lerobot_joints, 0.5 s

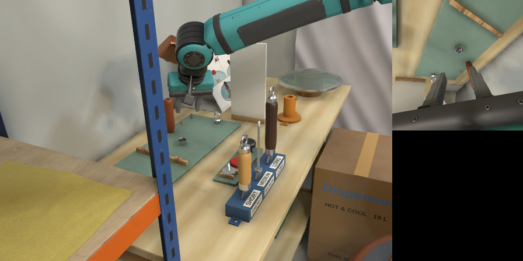R joints -30 4 106 -31 57 80, 692 258 153, 44 -24 -86, 56 83 6, 42. Camera -19 897 545, 66 -61 -44, -70 -71 -6
{"j1.pos": -30.4, "j2.pos": 3.6, "j3.pos": 106.2, "j4.pos": -31.0, "j5.pos": 57.4, "j6.pos": 79.6, "grip.pos": 39}

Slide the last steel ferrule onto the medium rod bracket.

{"j1.pos": -27.8, "j2.pos": 7.3, "j3.pos": 111.8, "j4.pos": -41.6, "j5.pos": 42.8, "j6.pos": 75.6, "grip.pos": 39}
